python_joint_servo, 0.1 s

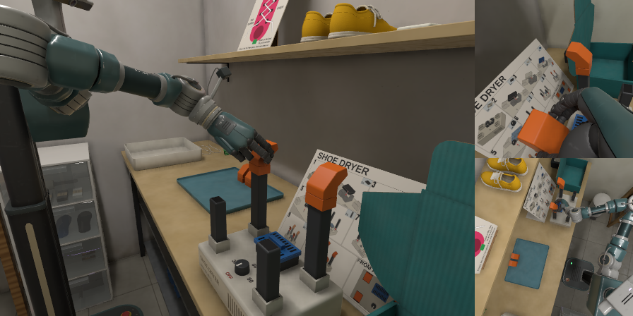R joints 39 108 -51 127 41 -59 149, 459 -469 302, 69 14 -71, 10 -99 -10, 41, tips 16 19 125, 24 74 126, 6 74 125, -10 43 56, -22 41 51. Torso joints 753. Base. Camera 93 -1032 497, 45 84 -30, 88 -48 -1
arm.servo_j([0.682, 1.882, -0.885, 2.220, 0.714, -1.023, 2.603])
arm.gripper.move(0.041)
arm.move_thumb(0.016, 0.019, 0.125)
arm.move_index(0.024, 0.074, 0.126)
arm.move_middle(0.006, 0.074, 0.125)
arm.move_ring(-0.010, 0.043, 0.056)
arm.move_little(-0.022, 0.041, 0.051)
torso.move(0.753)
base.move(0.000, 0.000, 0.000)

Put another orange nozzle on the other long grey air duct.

arm.servo_j([0.681, 1.883, -0.888, 2.221, 0.712, -1.022, 2.606])
arm.gripper.move(0.025)
arm.move_thumb(0.017, 0.043, 0.118)
arm.move_index(0.022, 0.062, 0.123)
arm.move_middle(0.006, 0.063, 0.121)
arm.move_ring(-0.011, 0.043, 0.056)
arm.move_little(-0.021, 0.041, 0.051)
